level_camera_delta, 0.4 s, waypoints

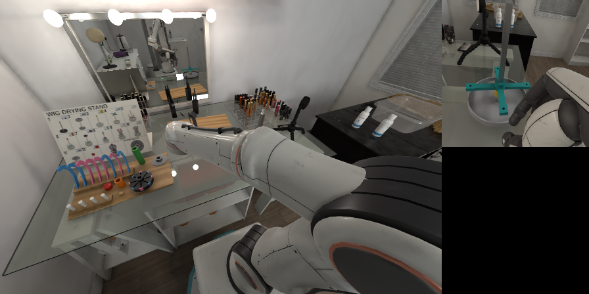R 27 494 455, 3 90 42, 100 -3 0, 3, tips 22 49 175, 23 84 176, 9 62 104, -14 57 92, -30 56 84. Base. Camera 632, 0 69 72, 100 0 0

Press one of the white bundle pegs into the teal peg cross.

R375501465485450497497t499504500i500496500m500500501r499499501l501500501 B500500500
